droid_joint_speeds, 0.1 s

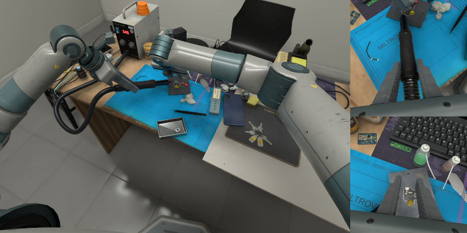R joints 76 -2 -86 75 -140 86 84, 741 120 799, 57 -6 -82, -10 -99 0, 30. L joints 38 50 -28 119 -111 87 0, 599 265 841, 36 -38 -85, -72 -69 0, 34. Torso joints 606. Camera 129 16 1323, 59 10 -80, 18 -98 0

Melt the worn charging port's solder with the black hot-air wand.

[-0.03, 0.01, -0.02, 0.03, -0.03, -0.01, 0.03, 0.89, 0.04, -0.10, -0.07, -0.06, -0.08, 0.00, 0.01, 1.00, 0.000]
